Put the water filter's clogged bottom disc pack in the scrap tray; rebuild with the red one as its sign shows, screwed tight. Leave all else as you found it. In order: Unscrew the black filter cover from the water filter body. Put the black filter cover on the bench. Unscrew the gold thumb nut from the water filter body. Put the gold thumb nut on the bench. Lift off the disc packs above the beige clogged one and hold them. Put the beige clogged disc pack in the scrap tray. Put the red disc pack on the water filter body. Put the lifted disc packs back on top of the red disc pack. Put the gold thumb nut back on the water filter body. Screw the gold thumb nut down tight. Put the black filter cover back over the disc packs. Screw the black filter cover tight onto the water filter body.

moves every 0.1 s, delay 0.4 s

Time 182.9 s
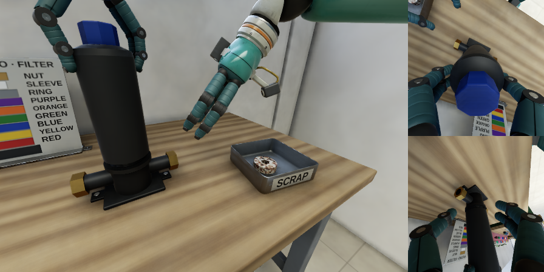C524 R501519319443582494495490401070t500456646i512543647m488543646e603477292 L464493321500600500435501424078t500550645i512454646m488455646e432413258 E488524

L501501501499549500500
L500501501499554500500
L500502501500555500500
L500502501500554500500
L500501501500554500500
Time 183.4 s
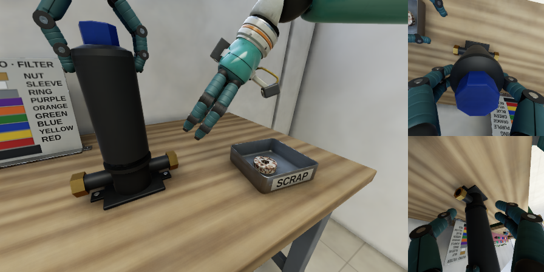C524 R501520319443582494495490401070t500456646i512543647m488543646e603477292 L465493321500600500408501460078t500550645i512455646m488455646e428417259 E488524

L500502501500555499500e493509503
L500502501500555499500
L501502501500555500500
L501502501500555500500
L501502501500555499500
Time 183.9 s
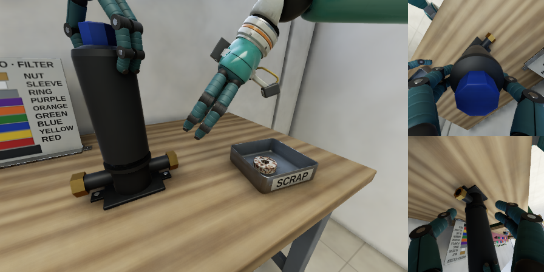C524 R501519319443582494495490401070t500456646i512543647m488543646e603477292 L464493321500600500418500558078t500550645i512454646m488455646e423422261 E488524

L501502501499554499500
L501502501499555500500e497509503
L501502501500555500500
L501502501500555499500
L501502501499555499500
